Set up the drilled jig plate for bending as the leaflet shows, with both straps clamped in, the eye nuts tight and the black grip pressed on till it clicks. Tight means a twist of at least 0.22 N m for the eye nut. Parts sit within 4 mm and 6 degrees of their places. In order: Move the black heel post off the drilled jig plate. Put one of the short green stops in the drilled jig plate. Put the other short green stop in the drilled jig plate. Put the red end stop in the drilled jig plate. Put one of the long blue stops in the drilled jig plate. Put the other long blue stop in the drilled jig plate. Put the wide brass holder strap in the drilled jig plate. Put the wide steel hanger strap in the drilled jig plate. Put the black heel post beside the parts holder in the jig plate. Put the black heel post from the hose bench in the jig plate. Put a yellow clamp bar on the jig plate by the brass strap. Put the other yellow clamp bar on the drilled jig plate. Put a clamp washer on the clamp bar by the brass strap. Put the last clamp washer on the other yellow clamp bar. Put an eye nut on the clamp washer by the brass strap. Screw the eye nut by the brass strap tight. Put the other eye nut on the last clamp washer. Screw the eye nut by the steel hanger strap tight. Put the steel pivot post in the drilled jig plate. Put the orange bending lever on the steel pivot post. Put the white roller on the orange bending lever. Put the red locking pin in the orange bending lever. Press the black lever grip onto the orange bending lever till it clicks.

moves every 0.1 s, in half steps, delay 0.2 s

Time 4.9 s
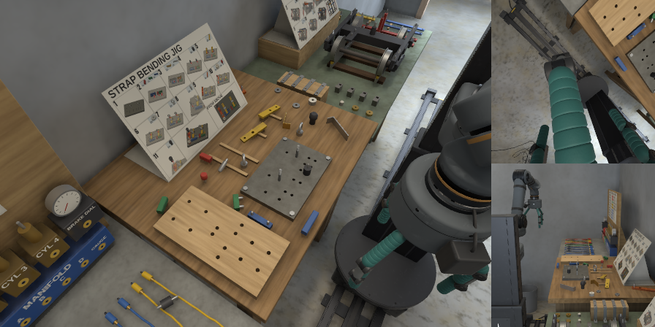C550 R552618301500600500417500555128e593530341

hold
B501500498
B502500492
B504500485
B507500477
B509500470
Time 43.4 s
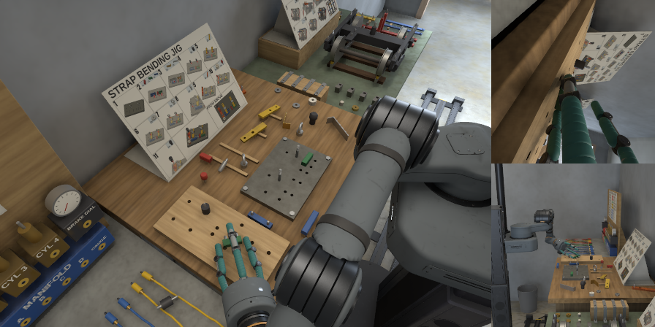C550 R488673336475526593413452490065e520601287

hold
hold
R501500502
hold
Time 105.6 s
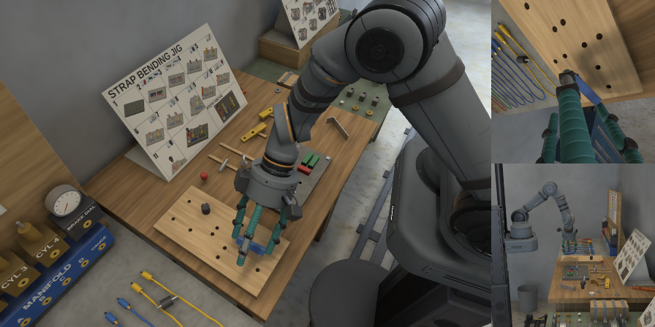C550 R499664329477591465533542585082e541546336

R522502531540480480500
R535502547537468487500
R548500562532454493500
R559498568523442501500
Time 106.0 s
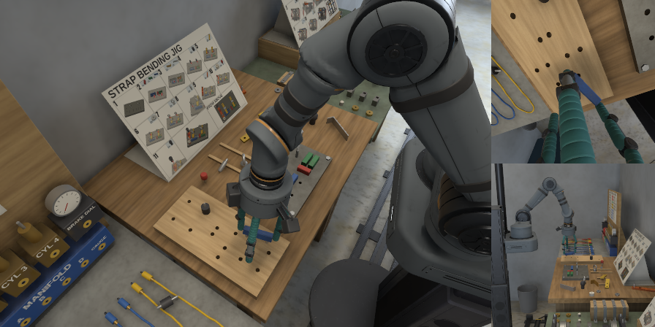C550 R504665336494600496520505598082e537540328

R563500571515438504500
R555502562511448502500
R544502553510458500500
R540500548508460502500
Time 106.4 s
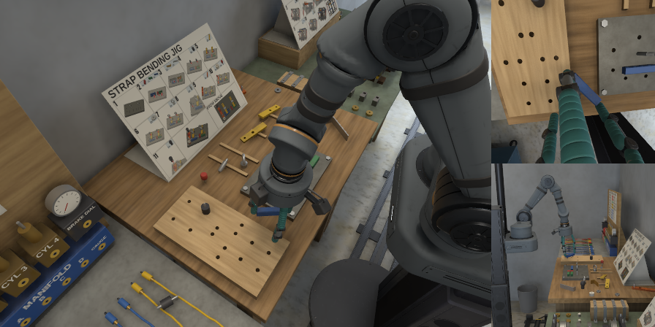C550 R516665351490599506478492597082e543537334

R546500553509454503500e571514512
R555500562512446504500e599524502
R573500574518438505500e602524517
R560500566518450505500e583518518
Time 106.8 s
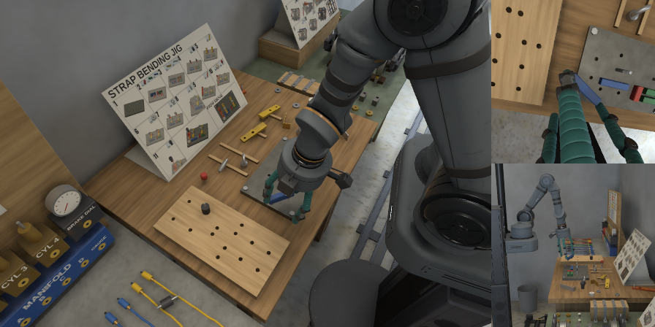C550 R522665359486599509452486587082e555539337

R529504536510476500500e532506512
Re501502504
hold
hold
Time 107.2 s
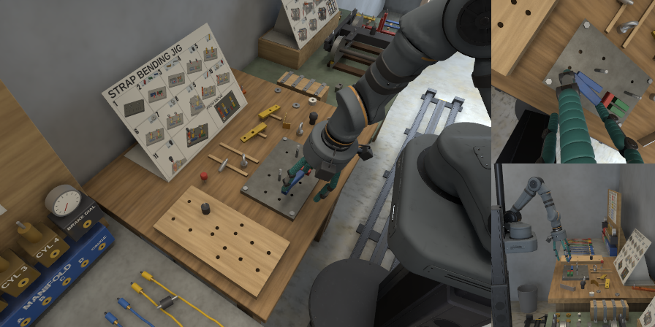C550 R532665370481597513430477568082e566541340

R503498501
hold
hold
hold
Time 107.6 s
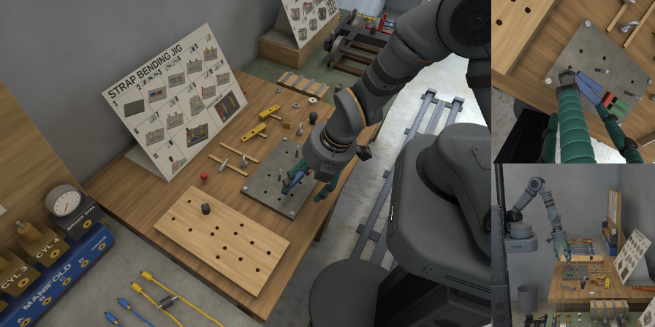C550 R533665370481597513430477568082e566541340

hold
hold
hold
hold
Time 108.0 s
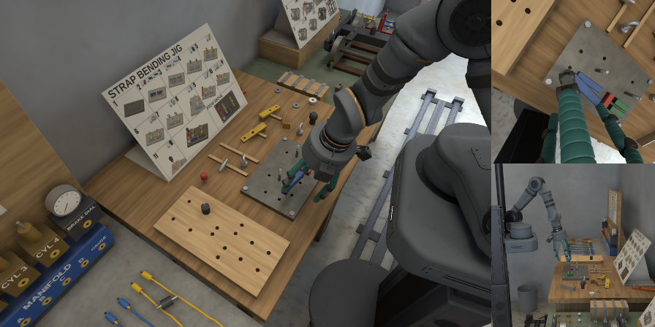C550 R533665370481597513430477568082e566541340

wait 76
R505500504502500499500
R512504511503498498500
R518510519505496494500
R525514526509496492500
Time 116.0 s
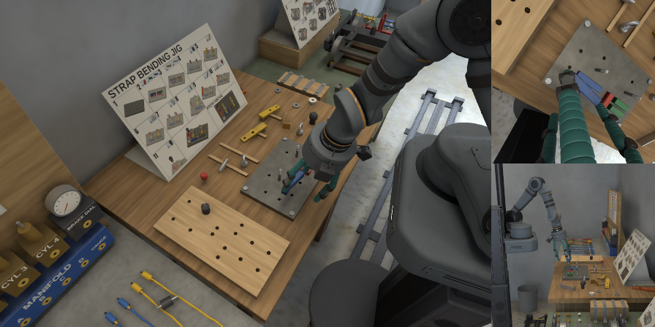C550 R533665370482597513430477568082e566541341

R525518529510494493500
R521518527508490494500
R516516520506490498500e500512517
R505516511502488503500e485508535
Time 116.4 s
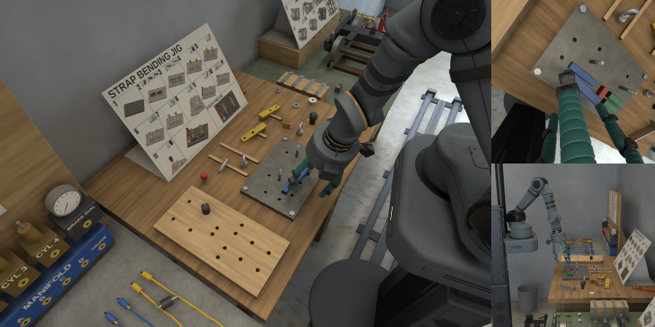C550 R539669377486597519425477562082e562542345

R497516499499488506500e475502541
R486514490495490506500e482506534
R488510486495492506500e490506524
R494506487496494505500e495502513
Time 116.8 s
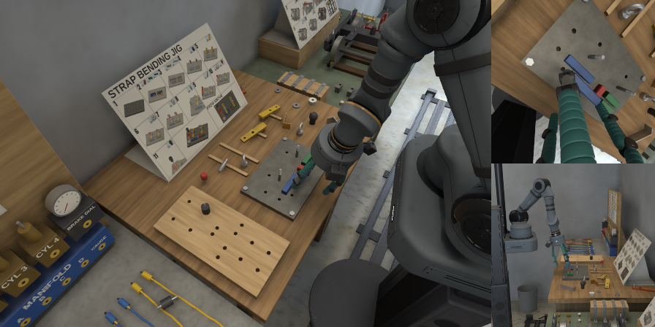C550 R538673377482597517421475555082e559544352

R497502492498496504500e500502507
Re502500503
R500500500
hold
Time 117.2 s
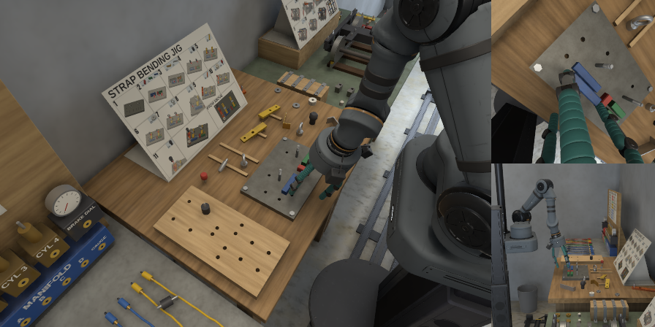C550 R537673375478597515420474553082e559544354

hold
hold
hold
hold
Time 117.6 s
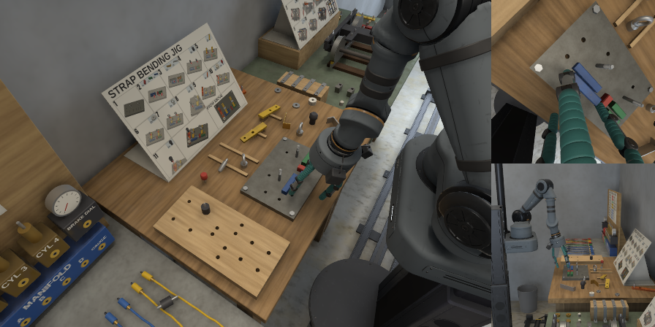C550 R537673375478597515420474553082e559544354

hold
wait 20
R500502500499500498500
R499506498497500495500
R497508499495500493500
